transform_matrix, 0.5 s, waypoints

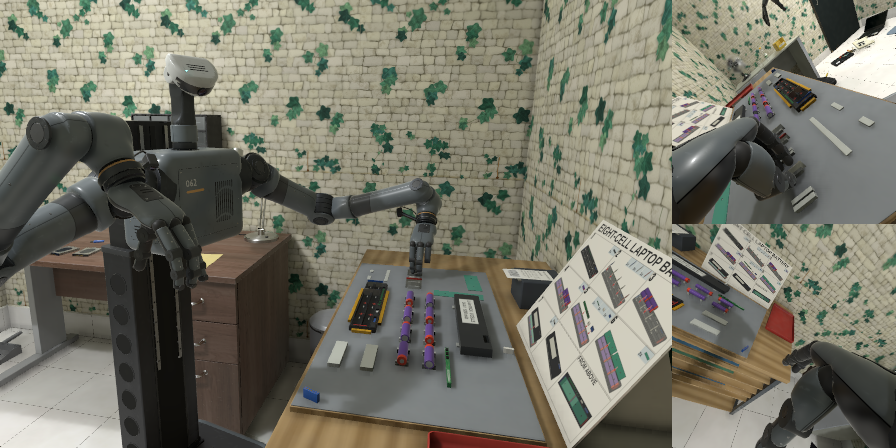R 399 -404 237, 0 -1 -100, 100 -1 0, 96, tips 17 -13 122, 29 106 123, 6 107 125, -18 107 121. L 561 388 37, 2 -9 -100, -21 97 -9, 8, tips 17 -34 124, 25 -59 125, 6 -59 125, -13 -40 66. Base. Camera 922 -881 461, -43 87 -22, 89 45 2
right matrix: 0.006 1.000 0.001 0.399 1.000 -0.006 -0.008 -0.404 -0.008 0.001 -1.000 0.237; gripper: 0.096; thumb: 0.017 -0.013 0.122; index: 0.029 0.106 0.123; middle: 0.006 0.107 0.125; ring: -0.018 0.107 0.121
left matrix: -0.979 -0.205 0.017 0.561 -0.206 0.975 -0.089 0.388 0.002 -0.090 -0.996 0.037; gripper: 0.008; thumb: 0.017 -0.034 0.124; index: 0.025 -0.059 0.125; middle: 0.006 -0.059 0.125; ring: -0.013 -0.040 0.066
base: 0.000 0.000 0.000

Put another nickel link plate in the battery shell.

right matrix: 0.000 1.000 0.000 0.400 1.000 0.000 0.000 -0.404 0.000 0.000 -1.000 0.237; index: 0.029 0.106 0.124
left matrix: -0.979 -0.205 0.025 0.561 -0.206 0.974 -0.089 0.388 -0.006 -0.092 -0.996 0.033; gripper: 0.000; thumb: 0.019 -0.058 0.116; index: 0.023 -0.043 0.121; middle: 0.006 -0.045 0.121; ring: -0.013 -0.041 0.064
